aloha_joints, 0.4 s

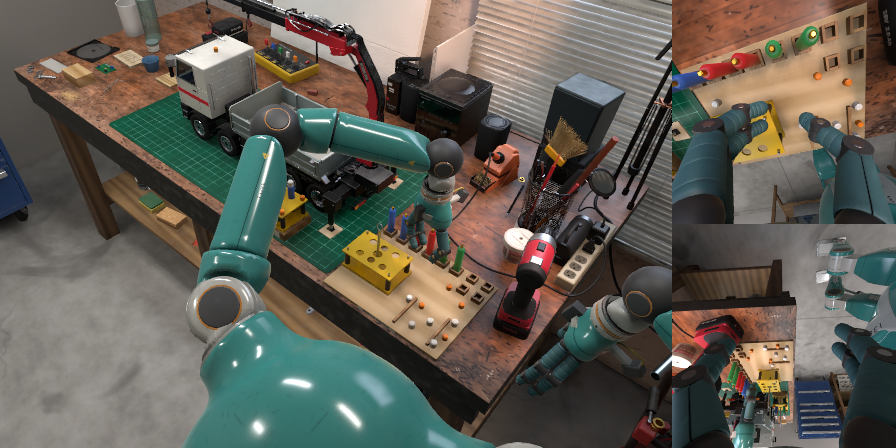R joints 117 100 -61 134 124 -78 -108, 360 -191 990, 4 33 -94, -99 12 0, 110, tips 0 -64 146, 12 63 147, -12 63 147. L joints 140 57 -102 96 -65 78 -55, 523 105 925, 0 1 -100, -45 -89 -1, 34, tips 0 26 146, 12 -26 147, -12 -26 147. Torso joints 367. Base. Camera -227 -184 1735, 60 41 -69, 57 -82 0
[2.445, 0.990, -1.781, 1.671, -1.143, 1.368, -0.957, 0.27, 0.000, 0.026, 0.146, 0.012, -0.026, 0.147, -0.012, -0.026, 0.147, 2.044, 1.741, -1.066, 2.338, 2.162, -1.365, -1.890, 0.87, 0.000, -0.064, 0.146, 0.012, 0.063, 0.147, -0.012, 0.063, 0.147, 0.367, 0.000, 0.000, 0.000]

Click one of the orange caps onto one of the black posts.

[2.372, 0.820, -1.756, 1.585, -1.181, 1.318, -1.088, 0.11, 0.000, 0.018, 0.145, 0.012, -0.018, 0.146, -0.012, -0.018, 0.146, 2.045, 1.741, -1.066, 2.338, 2.163, -1.365, -1.889, 0.87, 0.000, -0.064, 0.146, 0.012, 0.063, 0.147, -0.012, 0.063, 0.147, 0.367, 0.000, 0.000, 0.000]
